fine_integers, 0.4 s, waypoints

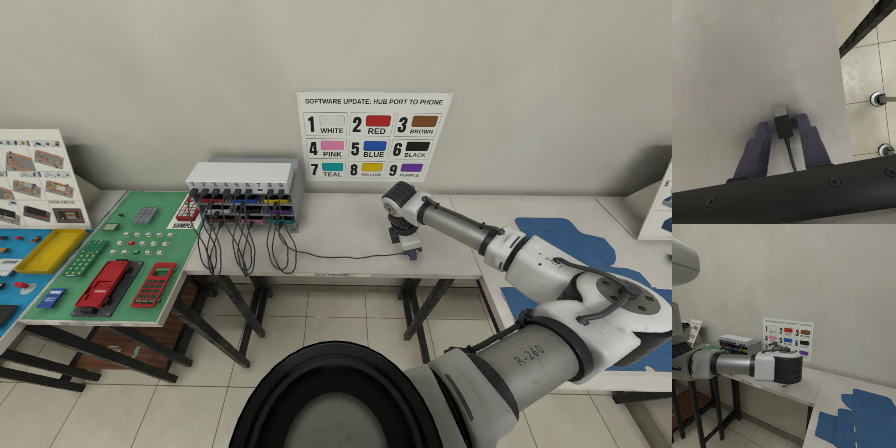R 664 -223 15, 1 -34 -94, -100 -4 0, 30. Base. Head 0 49. Camera 248 0 610, 66 0 -75, 0 -100 0
66438,-22282,1466,20764,-19974,3615,2968,0,0,0,-17,8500

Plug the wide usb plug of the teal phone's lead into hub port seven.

66434,-22217,1368,20789,-19971,3580,0,0,3,1,-38,8496
